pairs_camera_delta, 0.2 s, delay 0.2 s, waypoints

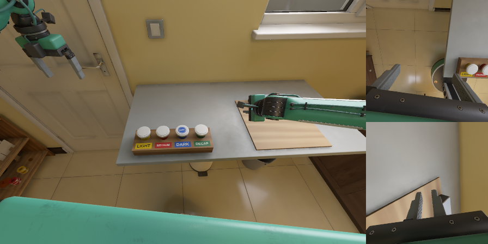R 308 -67 697, -3 -8 100, -4 -100 -9, 20. L -417 -169 499, 0 65 76, 100 7 -6, 110. Base. Camera 582, 0 -65 -76

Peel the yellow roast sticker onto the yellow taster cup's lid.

R: position x=+127 y=-30 z=+45 rotation rx=+22.5 ry=-0.8 rz=+0.6 | L: position x=+0 y=+0 z=+0 rotation rx=+0.1 ry=+0.0 rz=+0.0 | base forward=+0 left=+0 turn_left=+0.0
